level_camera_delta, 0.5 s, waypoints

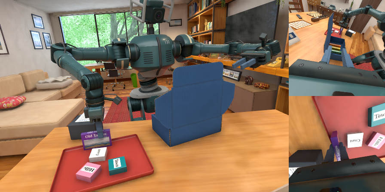R -197 314 577, 0 100 -1, 20 -1 -98, 17. L 414 111 734, -89 30 -34, -36 -1 93, 32. Base. Camera 377, -2 29 96, 100 7 0

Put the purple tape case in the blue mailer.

R500469500500500500495 L500500500
